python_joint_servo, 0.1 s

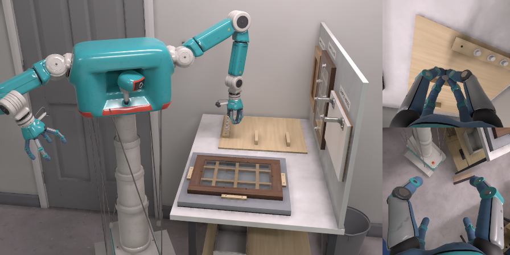R joints 31 69 -19 109 100 -94 41, 392 -332 1068, -6 42 -91, 100 -3 -8, 112, tips 0 -63 123, 63 0 123, 0 62 123, -63 0 123. L joints 15 123 -101 133 21 -15 109, 25 556 913, -2 8 -100, -76 -65 -3, 8, tips 0 9 123, 12 0 124, 0 -12 124, -12 0 124. Torso joints 552. Base. Camera 1846 -201 1769, -88 25 -41, 28 96 -1
right.servo_j([0.540, 1.199, -0.333, 1.895, 1.744, -1.633, 0.713])
right.gripper.move(0.112)
right.move_thumb(0.000, -0.063, 0.123)
right.move_index(0.063, 0.000, 0.123)
right.move_middle(0.000, 0.062, 0.123)
right.move_ring(-0.063, 0.000, 0.123)
left.servo_j([0.255, 2.149, -1.765, 2.315, 0.364, -0.267, 1.894])
left.gripper.move(0.008)
left.move_thumb(0.000, 0.009, 0.123)
left.move_index(0.012, 0.000, 0.124)
left.move_middle(0.000, -0.012, 0.124)
left.move_ring(-0.012, 0.000, 0.124)
torso.move(0.552)
base.move(0.000, 0.000, 0.000)

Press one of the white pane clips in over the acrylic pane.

right.servo_j([0.540, 1.199, -0.333, 1.894, 1.745, -1.633, 0.712])
right.move_index(0.062, 0.000, 0.123)
right.move_middle(0.000, 0.063, 0.123)
left.servo_j([0.167, 2.145, -1.509, 2.315, 0.652, -0.355, 1.718])
left.gripper.move(0.000)
left.move_thumb(0.000, -0.005, 0.114)
left.move_index(-0.009, 0.000, 0.110)
left.move_middle(0.000, 0.009, 0.110)
left.move_ring(0.009, 0.000, 0.111)
